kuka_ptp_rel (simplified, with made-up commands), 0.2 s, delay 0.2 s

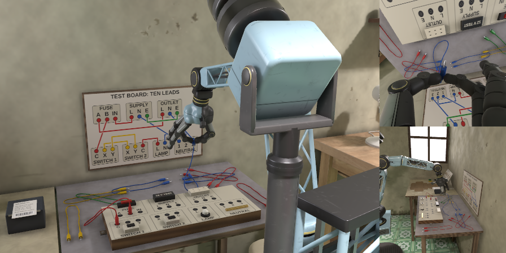R joints 18 9 8 92 0 61 -74, 716 -111 1057, 30 -2 -95, 42 90 11, 4, tips 0 -15 157, 30 94 177, 0 12 160, -30 95 176. Torso joints 239. Camera -469 645 1519, 82 -51 -27, -53 -85 0

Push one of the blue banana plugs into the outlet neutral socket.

PTP_REL {A1 3.01, A2 -0.63, A3 0.86, A4 7.03, A5 10.35, A6 -11.45, A7 -13.21}
GRIP(0.0)
